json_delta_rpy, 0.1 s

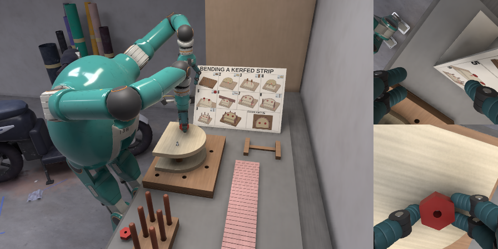R 398 30 163, -1 1 -100, -49 87 1, 29, tips 0 -23 145, 12 24 146, -12 22 146. L 299 291 226, 0 1 -100, 69 72 0, 62, tips 0 40 146, 12 -39 147, -12 -39 147. Base. Camera 815 -774 739, -38 76 -53, 91 42 -6

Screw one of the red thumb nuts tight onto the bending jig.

{"right": {"position": {"x": -6.6, "y": 9.6, "z": 0.9}, "rotation": {"roll": 1.7, "pitch": 1.6, "yaw": -8.1}, "grip": 0.11}}
